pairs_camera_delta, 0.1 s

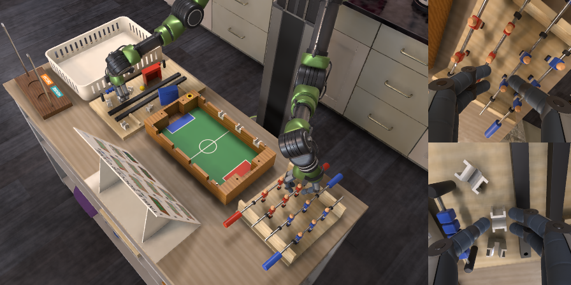R -409 -205 1616, 1 64 77, 63 60 -50, 25, tips 0 -22 145, 12 20 146, -12 20 147. L 275 152 1203, -7 56 83, 92 35 -15, 23, tips 0 21 145, 12 -20 147, -12 -20 147. Base. Camera 2056, 1 -62 -78

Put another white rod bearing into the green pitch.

R: position x=-1 y=+3 z=+3 rotation rx=+0.0 ry=+0.0 rz=+0.0 grip=+1 thumb thumb_x=+0 thumb_y=+0 thumb_z=+0 index index_x=+0 index_y=-1 index_z=+0 middle middle_x=+0 middle_y=-1 middle_z=+0 | L: position x=+0 y=+0 z=+0 rotation rx=+0.0 ry=+0.0 rz=+0.0 grip=+1 thumb thumb_x=+0 thumb_y=+0 thumb_z=+1 index index_x=+0 index_y=+0 index_z=+0 middle middle_x=+0 middle_y=+0 middle_z=+0
